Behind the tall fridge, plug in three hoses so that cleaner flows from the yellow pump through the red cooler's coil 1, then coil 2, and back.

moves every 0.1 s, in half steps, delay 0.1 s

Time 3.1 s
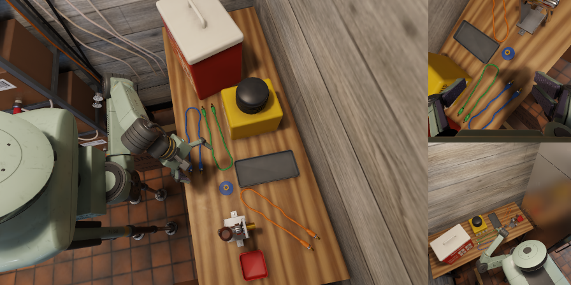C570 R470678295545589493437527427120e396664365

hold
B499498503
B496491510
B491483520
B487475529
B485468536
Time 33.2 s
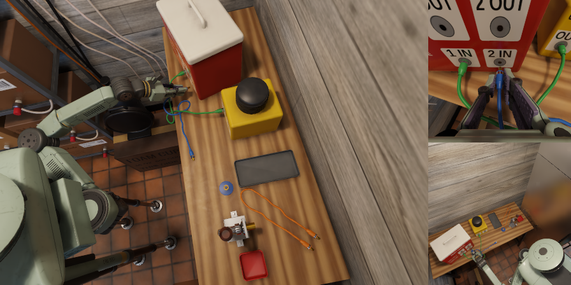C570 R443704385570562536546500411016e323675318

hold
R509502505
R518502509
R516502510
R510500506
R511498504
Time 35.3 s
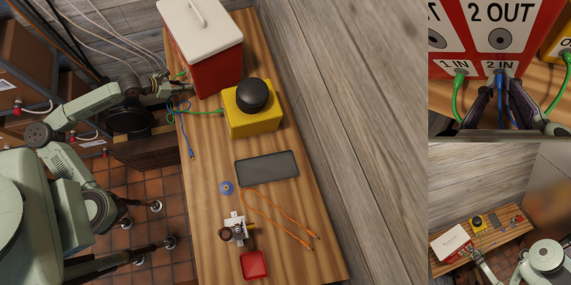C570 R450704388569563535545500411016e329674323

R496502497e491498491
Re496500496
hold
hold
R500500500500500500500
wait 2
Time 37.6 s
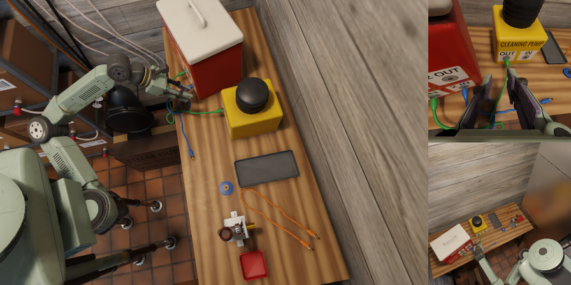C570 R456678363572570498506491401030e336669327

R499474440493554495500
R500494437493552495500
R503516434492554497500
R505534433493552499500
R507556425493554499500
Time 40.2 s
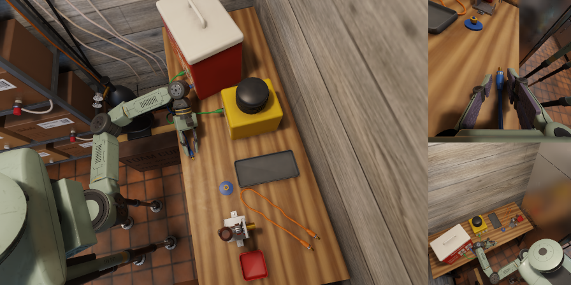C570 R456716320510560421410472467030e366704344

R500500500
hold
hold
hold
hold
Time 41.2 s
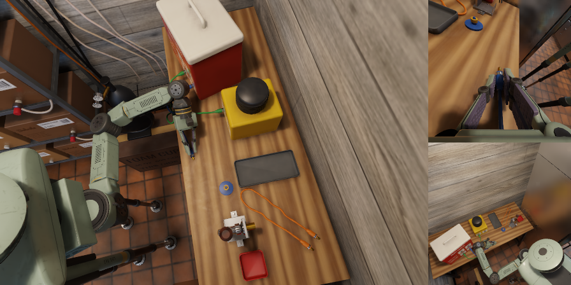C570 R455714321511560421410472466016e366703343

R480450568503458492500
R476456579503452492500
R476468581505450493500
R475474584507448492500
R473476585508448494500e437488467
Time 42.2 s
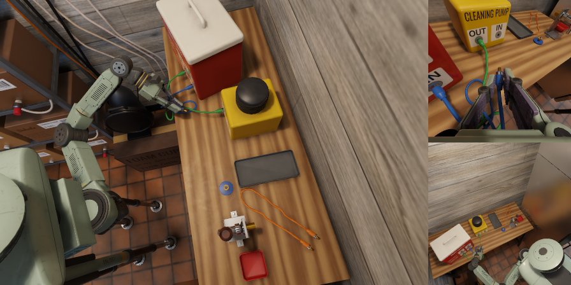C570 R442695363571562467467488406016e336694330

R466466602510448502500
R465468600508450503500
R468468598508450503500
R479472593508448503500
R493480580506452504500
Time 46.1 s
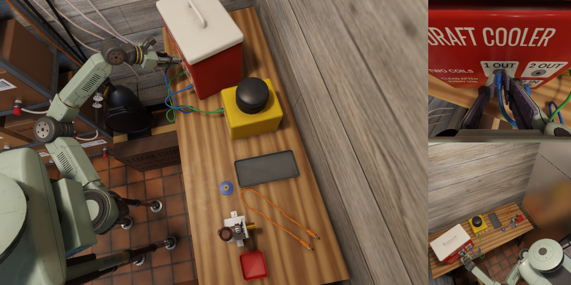C570 R441684407568564535545500411016e336674328

hold
hold
hold
hold
hold
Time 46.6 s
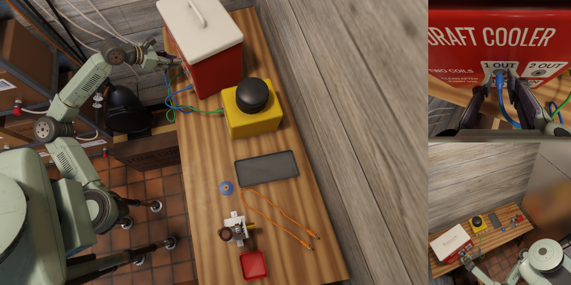C570 R441684407568564535545500411031e336674328

R496492496
R484478486500504500500
R477466476501512497500
R480462468502524495500
R488470463501532493500
R497478463501536493500
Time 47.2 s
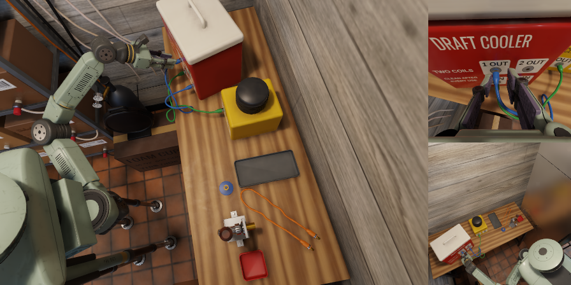C570 R436677401574562526533500406031e333677327

R500486464502538495500
R497486462500540496500
R495490458500538496500
R499498453498538496500
R502506454499538498500
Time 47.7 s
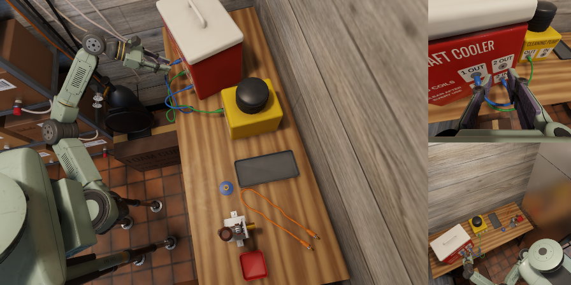C570 R435673392581558502502500400031e336682330

R505512455499538498500
R501514457497534499500
R497512466500526500500
R495506480500518500500
R497502490
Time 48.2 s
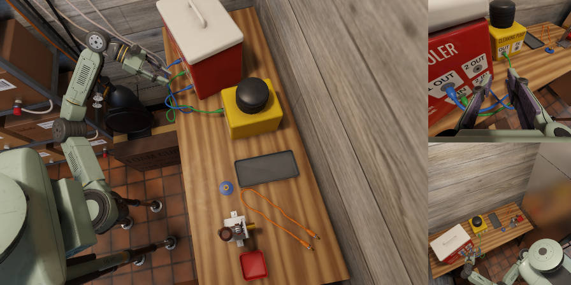C570 R435675380578557476471500404031e340687333

R501502497500502500500
hold
hold
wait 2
R499500503
hold
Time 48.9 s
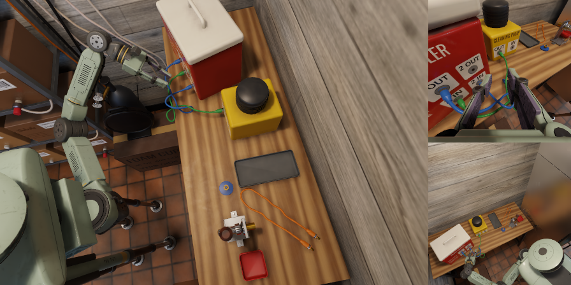C570 R435676379578557473467500406031e341688334

hold
hold
B497501500
B487504500
B475507500
R495496498500500500500 B469509500
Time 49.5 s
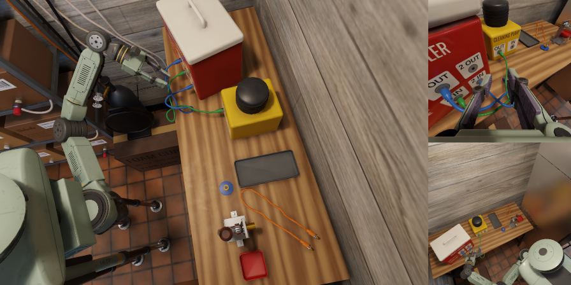C570 R433676379577557473467500406031e339687333

B474507500
hold
hold
hold
hold
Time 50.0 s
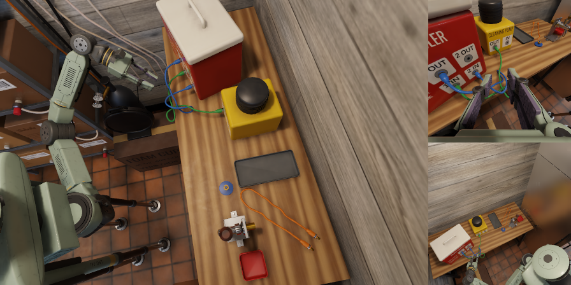C570 R423676377577557473467500406031e329687331

hold
hold
R504502498
R515504486
R532508471498502501500
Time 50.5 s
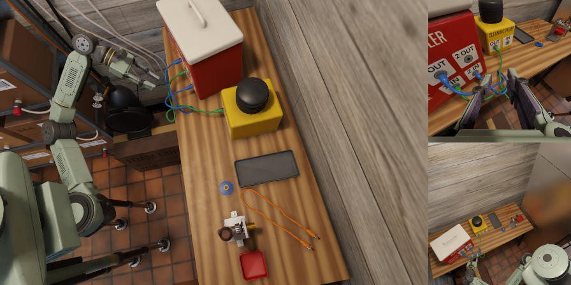C570 R423676377577557473467500406031e329687332

R552512452496506502500
R566516439496506500500
R573518430496506500500
R574518430495506503500
R575518427495506503500
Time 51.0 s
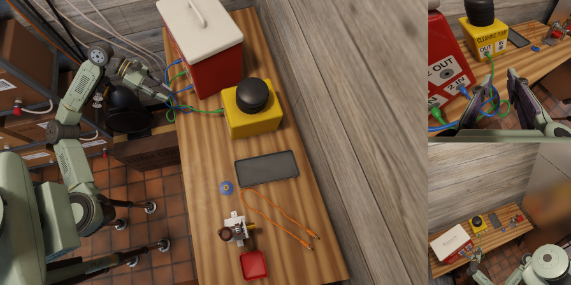C570 R438680363576557468463497407031e332690333

R575520427494508501500e524498513
R574518428494508501500e527498514
R575518427495506503500
R578518428495506503500
R577516426495506503500
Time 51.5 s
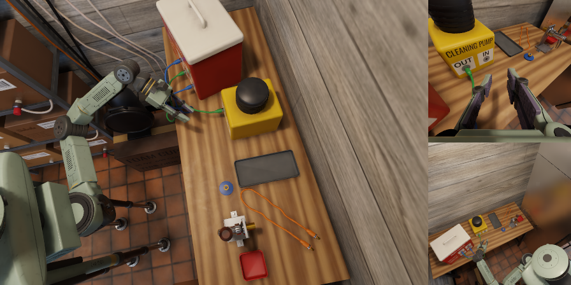C570 R458685343572557460457491410031e340690337

R576516429495506503500
R578516428496508500500
R576518429496508500500
R576518429495506503500
R575516431495506503500
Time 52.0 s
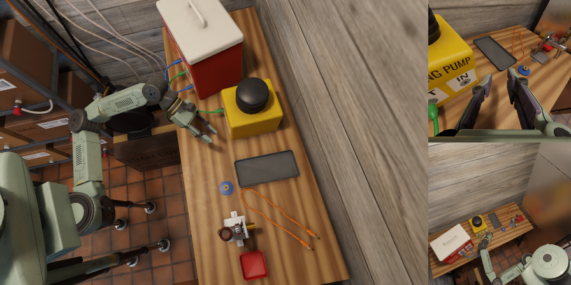C570 R480689322567557452451486414031e355689342

R579514430495508503500
R577514430497506504500
R578514428496506502500e580484503
R579516430495506503500e584486498
R579516430496506502500
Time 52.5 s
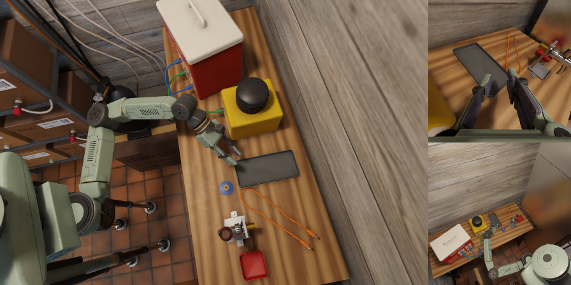C570 R501694303562557446446480418031e377685345

R579516430496506502500
R575514431496506502500
R576514429497506504500
R578516428497504504500
R578516428496504502500
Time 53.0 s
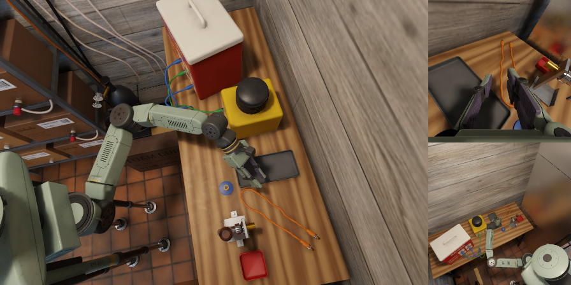C570 R522698283556557439441475423031e402683341

R575516431496504502500
R576516429496504502500
R576516429498504501500
R575518431498504501500
R576518429496504502500
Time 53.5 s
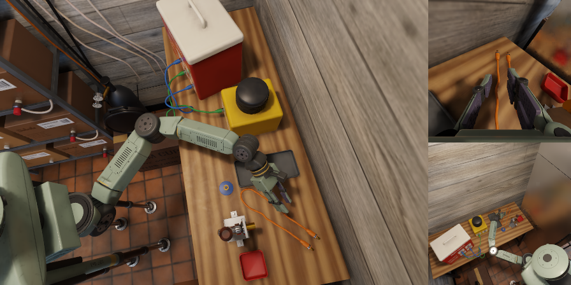C570 R543702262551556435438472427031e427684329

R574520430496504504500
R566522436496504504500
R551524450496502502500
R535524467496502502500
R516514488
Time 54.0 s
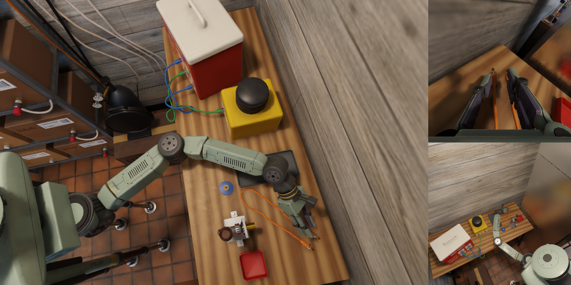C570 R561708244546555431436467431031e447688311

R504504496
hold
hold
hold
hold
R505514502500490500500
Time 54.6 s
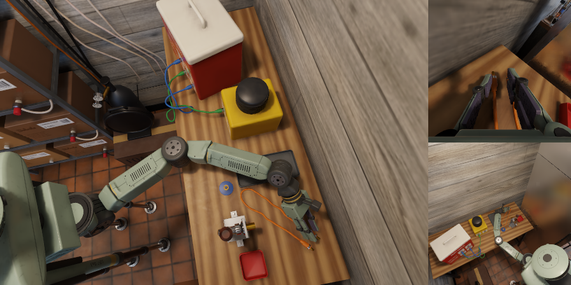C570 R563710242546555430436466431031e449689308

R508530503500482500500
R505530502500486500500
R502520499
R500510500
R501506502
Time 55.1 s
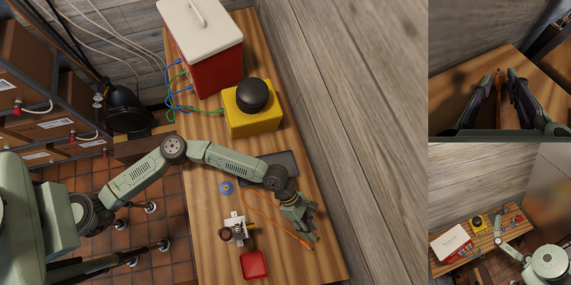C570 R564715242552555434442466426031e447690311

hold
hold
R500504500501500502470
hold
hold
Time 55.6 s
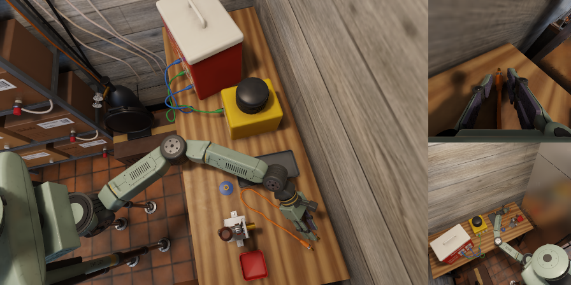C570 R565716242552555435442466426027e447690311

hold
hold
hold
hold
hold
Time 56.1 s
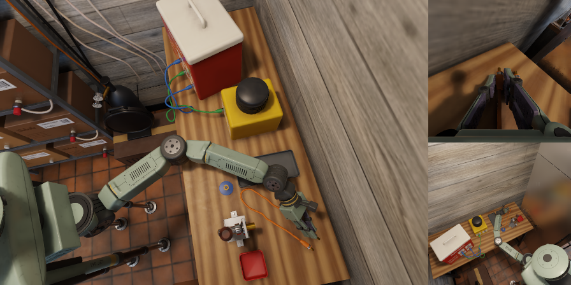C570 R564716242552555434442466426016e447690310

hold
hold
R497474504501500497500
R494442505500500496500
R487410506501500493500
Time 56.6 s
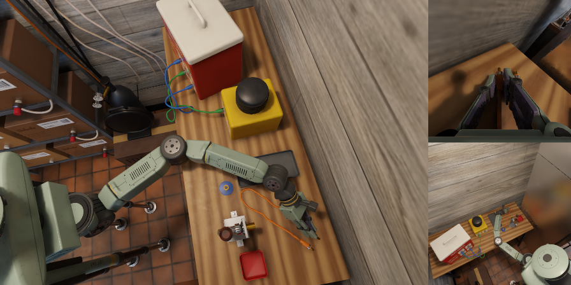C570 R564714242552555435442466426016e447689311

R484398508500500491500
R483390511499498489500
R482390509496498488500
R479392508496498487500
R478392511495498485500
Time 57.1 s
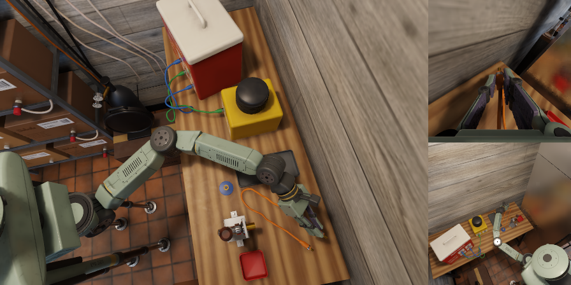C570 R560687245558550435440471425016e442677315

R479388512494498483500
R478390511494498483500
R477390512494498483500
R475392512494498483500e474466511
R475390512493498481500e475466508
